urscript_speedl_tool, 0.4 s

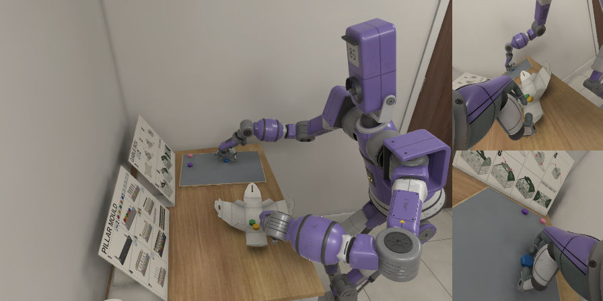R -25 935 1361, 0 100 0, -98 0 20, 20, tips 17 22 107, 17 71 108, 6 44 74, -10 40 66. L 134 831 754, -1 99 14, 10 14 -99, 10, tips 18 -29 106, 18 -65 108, 6 -43 74, -10 -40 66. Base. Camera 948, -2 54 84, 100 3 0

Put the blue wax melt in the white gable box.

speedl(in_tool([-0.001, 0.000, 0.009, 0.00, 0.00, 0.00]), a=5) # right
rq_move(214) # right
set_thumb([0.001, 0.010, 0.000]) # right
set_index([0.001, -0.008, 0.000]) # right
set_middle([0.000, 0.000, 0.000]) # right
set_ring([0.000, 0.000, 0.000]) # right
speedl(in_tool([0.000, 0.000, 0.000, 0.00, 0.00, 0.00]), a=5) # left
rq_move(227) # left
set_thumb([0.000, 0.000, 0.000]) # left
set_index([0.000, 0.000, 0.000]) # left
set_middle([0.000, 0.000, 0.000]) # left
set_ring([0.000, 0.000, 0.000]) # left
set_base([0.000, 0.000, 0.000])
